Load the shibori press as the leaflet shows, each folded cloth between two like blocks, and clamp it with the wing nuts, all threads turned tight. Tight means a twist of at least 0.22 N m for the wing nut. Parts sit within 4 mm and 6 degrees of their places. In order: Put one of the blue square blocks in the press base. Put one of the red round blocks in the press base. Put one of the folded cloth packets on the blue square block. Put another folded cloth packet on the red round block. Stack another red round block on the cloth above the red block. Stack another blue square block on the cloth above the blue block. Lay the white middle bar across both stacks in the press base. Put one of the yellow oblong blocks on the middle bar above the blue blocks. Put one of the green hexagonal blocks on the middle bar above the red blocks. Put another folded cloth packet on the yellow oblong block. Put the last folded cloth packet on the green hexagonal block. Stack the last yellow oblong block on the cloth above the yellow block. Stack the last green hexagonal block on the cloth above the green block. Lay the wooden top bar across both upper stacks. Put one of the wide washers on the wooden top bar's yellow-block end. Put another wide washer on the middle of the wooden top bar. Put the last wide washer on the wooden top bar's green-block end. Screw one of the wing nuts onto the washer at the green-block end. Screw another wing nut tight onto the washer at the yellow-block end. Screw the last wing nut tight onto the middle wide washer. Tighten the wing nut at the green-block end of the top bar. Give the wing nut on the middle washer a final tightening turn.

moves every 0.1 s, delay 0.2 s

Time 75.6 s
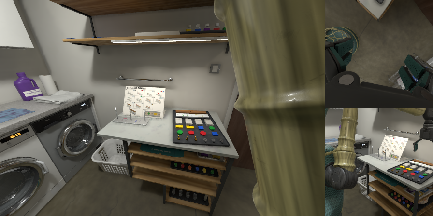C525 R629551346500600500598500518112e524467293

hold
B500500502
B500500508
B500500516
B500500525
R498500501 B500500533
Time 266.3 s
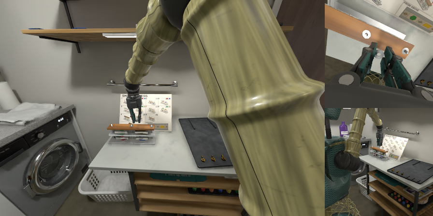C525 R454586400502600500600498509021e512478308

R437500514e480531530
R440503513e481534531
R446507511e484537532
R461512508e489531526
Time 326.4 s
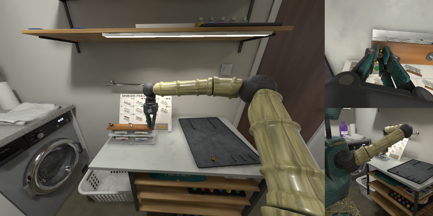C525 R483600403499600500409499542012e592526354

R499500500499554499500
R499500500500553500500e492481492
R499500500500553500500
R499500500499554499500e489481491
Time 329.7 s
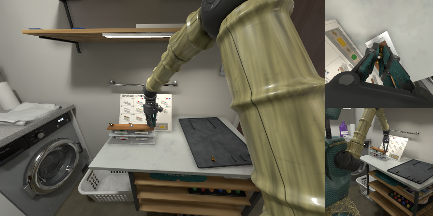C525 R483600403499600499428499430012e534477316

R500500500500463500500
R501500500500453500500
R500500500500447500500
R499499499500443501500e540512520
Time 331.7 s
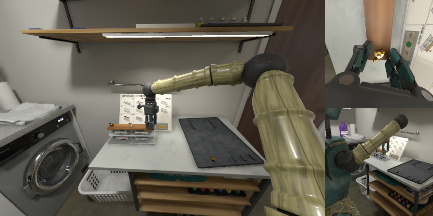C525 R483600403500600501511499599046e587514349

R500500499501447501500
R500500499501447501500e509520508
R500500499500446500500
R499500500500447500500e505519508
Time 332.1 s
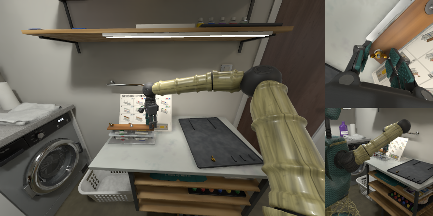C525 R483600403499600501436499577046e591523353

R499500500500447500500
R500500500501447500500e505517507
R500499500501447500500
R500500500500447500500e504517506
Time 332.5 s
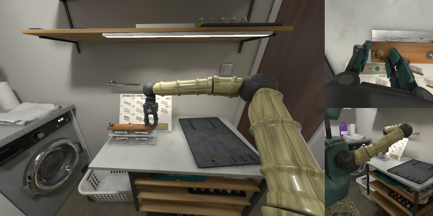C525 R483600403499600500400499508046e593530356

R500500500500450500462
R500501500500464500500
R499499500500481501500
R499499499500493500500
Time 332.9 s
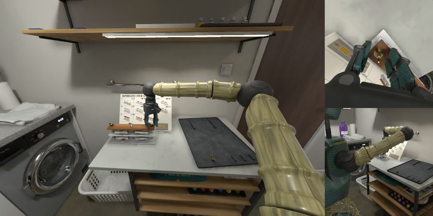C525 R483600403500600499421499438032e594536358

R500499500500498500500
hold
R500499500500500500495
R500500500500504500500e501503501
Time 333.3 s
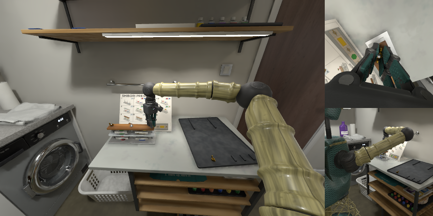C525 R483600403500600499429499430012e594536358

R500500500500522500500e500497499
R500500500500542500500
R500500500500552500500e497485494
R499500500500554499500
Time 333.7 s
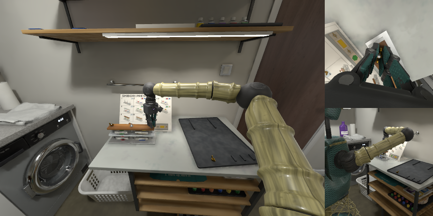C525 R483600403499600499415499447012e594534357

R499500500499554499500e494485495
R499500500499553499500
R499500500500553500500e495483493
R500500500500554500500
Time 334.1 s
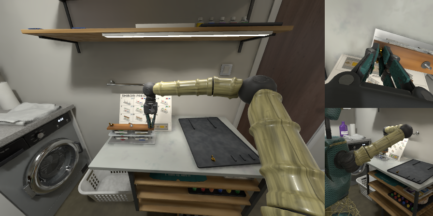C525 R483600403499600500403499524012e592527355

R499500500500553499500e493482493
R499500500499553499500
R499500500499553500500e491481492
R499500500500554500500
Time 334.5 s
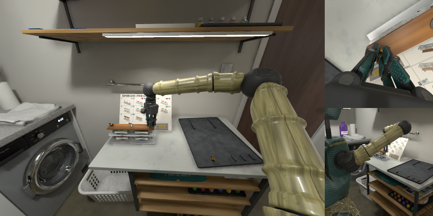C525 R483600403499600501449499586012e589519351

R499500500500554499500e488480490
R499500500499554499500
R499500500499555499500e485479489
R499500500500556499500
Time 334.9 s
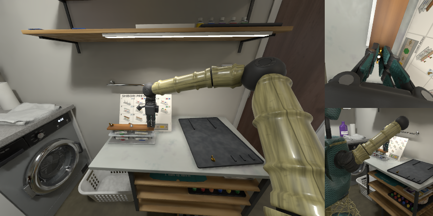C525 R483600403500600501527499596012e584510347

R499501500500557499500e482477487
R499501500500556499500
R499501500500556500500e478477486
R499501500500556499500
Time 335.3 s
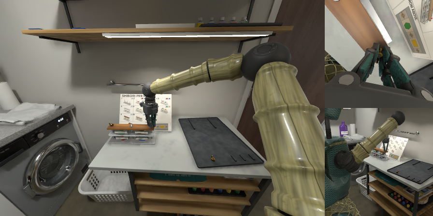C525 R483600403501600501590499545012e577500342

R499501500499556499500e474478484
R499501500499556499500
R499501500500555499500e471480483
R499501499500556499500
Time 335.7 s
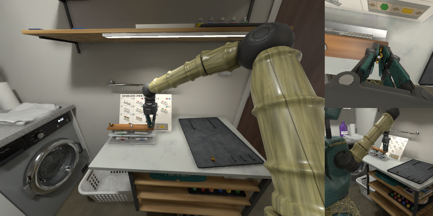C525 R483600403501600500593499463012e566491334

R499501499500556499500e466481481
R499502499500556499500
R499502500499556499500e463485481
R499502500499556499500
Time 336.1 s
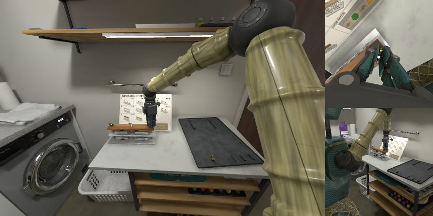C525 R483600403500600499535499406012e552483326

R499502500499556499500e460489480
R499502500500556499500
R499502500500545499500e465495483
R499502500500523499500
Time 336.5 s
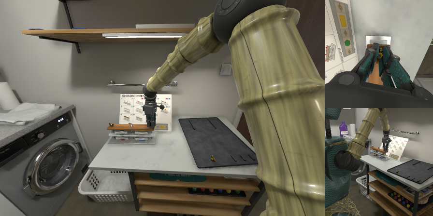C525 R483600403499600499453498412012e536478318

R499502500500506499500
hold
hold
R500500500500500500500
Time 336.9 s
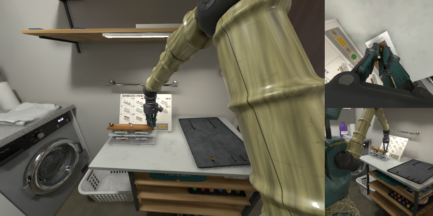C525 R483600403499600499428499430012e531477315

hold
hold
hold
R500500500500500500500
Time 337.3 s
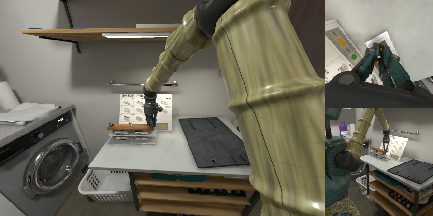C525 R483600403499600499428499431012e531477315

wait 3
R500501500500497500534e497500500
R499502500500492500500e494501499
R499502500500478500500
R499501500500463500500
R501499500500454500500
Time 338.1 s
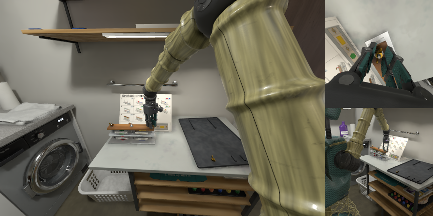C525 R483600403500600499440499420045e532477315

R501500499500449500500
R499500499500445501500e539510520
R500500500500443501500
R501500500500443500500e539516521
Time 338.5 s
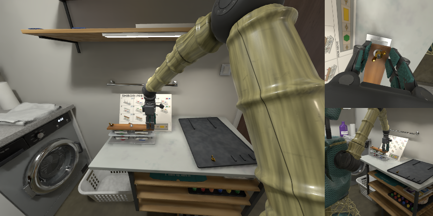C525 R483600403501600499511499401046e546480323

R499500500501443500500
R499500500500442501500e536519520
R500499500500442501500e535521520
R501500500500443500500
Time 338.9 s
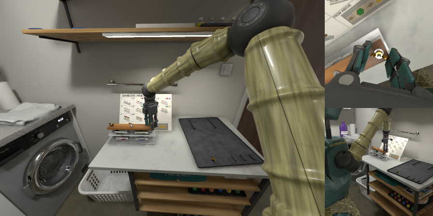C525 R483600403501600500583499444046e561487331

R500500499500444500500e528523518
R499500499500443501500
R500501500500443501500e526525517
R500500500500451500462
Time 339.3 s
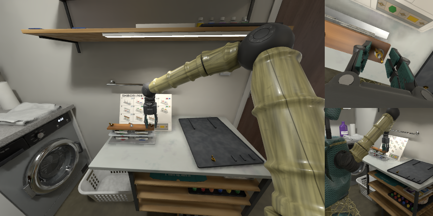C525 R483600403501600500597499526046e574497339

R499500500500469500500
R499499500500486500500
R500500499500495500500
hold
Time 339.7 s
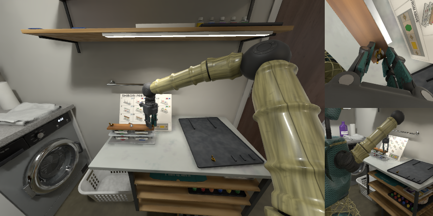C525 R483600403501600501572499569013e579503343

hold
R500500500500501500495
hold
hold
R500500500500518500500e495494497
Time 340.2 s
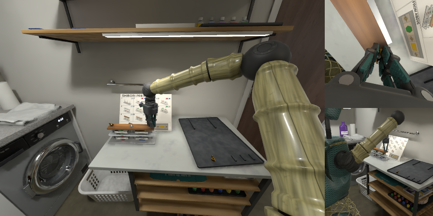C525 R483600403500600501571499570012e579503343

R499500500500537500500
R499500500500545499500e483482489
R499500500500545499500
R500500500500546499500
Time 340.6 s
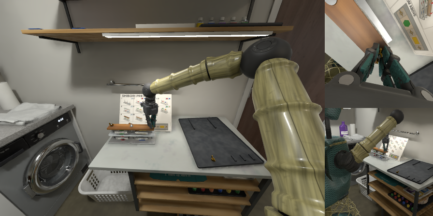C525 R483601403500600501591499542012e575499340

R500500500500545499500e478482486
R500501500500543499500
R500501500500541499500
R499501500500539499500e478486487
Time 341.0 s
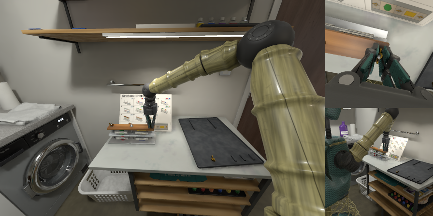C525 R483600403501600500597499476012e566491334

R499501500500538499500
R499501500500539500500
R499501500499539499500e476488487
R499501500499539499500
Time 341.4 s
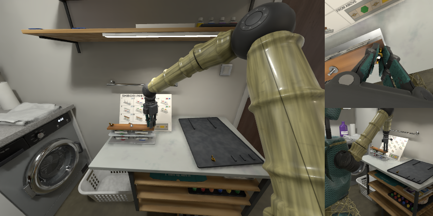C525 R483600403501600500567499426012e556485328

R499501500500539500500e474490486
R499501500500539499500
R499501500500539499500e472492486
R499502500500539499500
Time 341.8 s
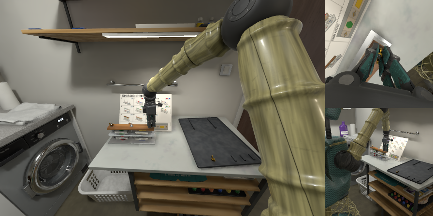C525 R483600403500600499515499401012e545480323

R499502500500539499500
R499502500500538499500e471495486
R499502500500538499500
R499502500500539499500
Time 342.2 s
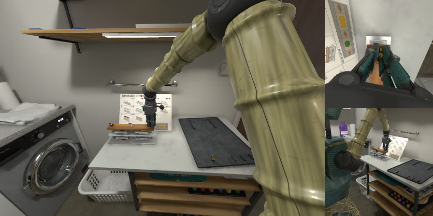C525 R483600403500600499458499409012e534478317

R499502500500536499500e472499488
R499502500500523500500
R499502500500508500500
hold
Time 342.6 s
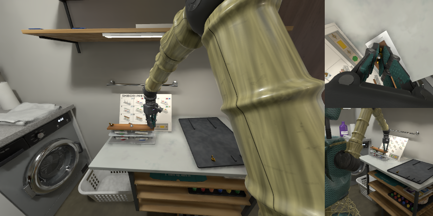C525 R483600403499600499417499444012e524477312

hold
hold
hold
R500500500500500500500
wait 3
R499501500500497500534e497501500
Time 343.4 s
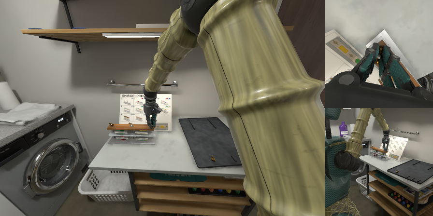C525 R483600403499600499415499447012e523477311

R499502500500492500500e494501499
R499502500500478500500
R500501500500464500500
R501499500500454500500
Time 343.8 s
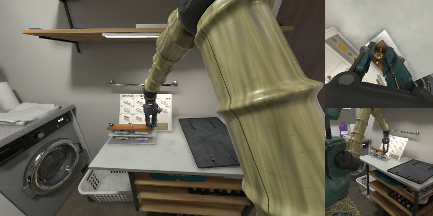C525 R483601403500600499425499434046e524477312

R500499500500448500500
R499499499500444500500
R500500499500443501500e543509521
R501500500500443501500
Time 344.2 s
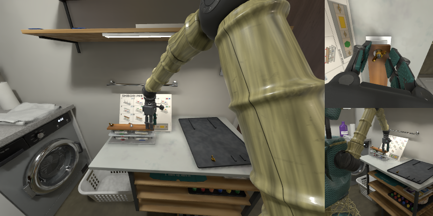C525 R483601403501600499490499400046e537479319

R501500501500443501500e541514522
R499500499500443500500e539517522
R499499500500443500500
R500500500500442501500e535520520
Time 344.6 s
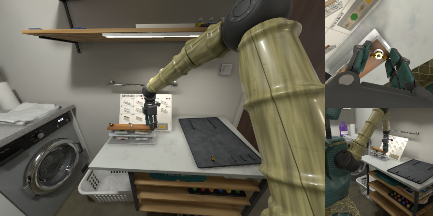C525 R483601403501600499569499428046e555484328

R500500500500443501500e534521520
R500500500501443501500
R500500499501443500500e528523517
R499499499500452500462
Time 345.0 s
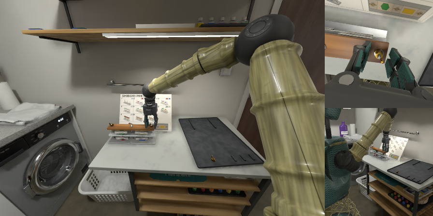C525 R483601403501600501600499506046e569493336

R500500500500470500500
R500500500500486500500
R499499499500495500500
hold
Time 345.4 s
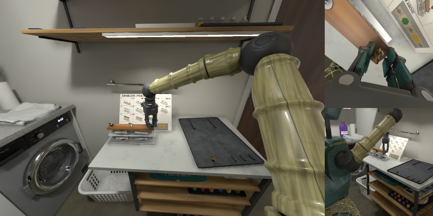C525 R483601403501600501585499553013e575499340

hold
R499499500500501500495
hold
R499499500500500500500
hold
